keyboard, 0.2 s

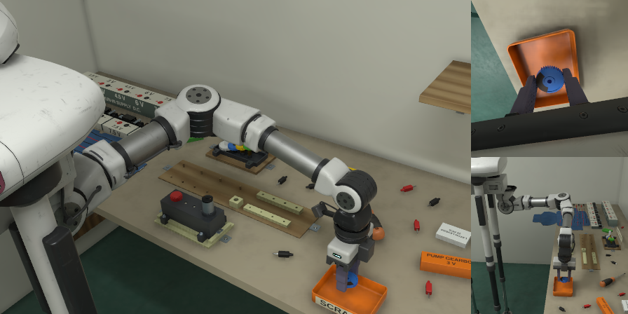R 182 835 797, -1 100 -1, 60 1 80, 40. Camera 892, -3 55 84, 100 6 0

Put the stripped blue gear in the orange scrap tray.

> d1 f3 s2 x6
